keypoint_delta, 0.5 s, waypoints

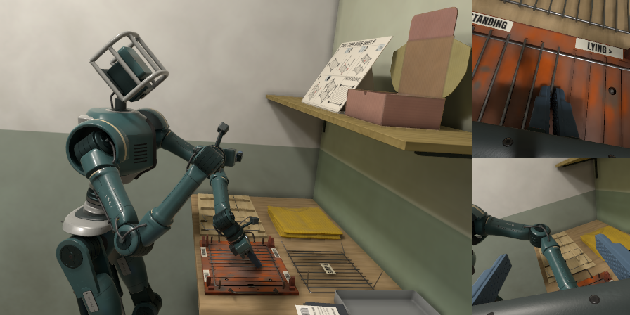R -27 249 1198, 11 9 99, 99 0 -12, 110. L 132 663 1305, 63 77 9, 13 0 -99, 6. Base. Camera 691, 2 21 98, 100 -9 0

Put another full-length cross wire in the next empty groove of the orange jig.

R500500500 L500460520501500495499500505 B500500500
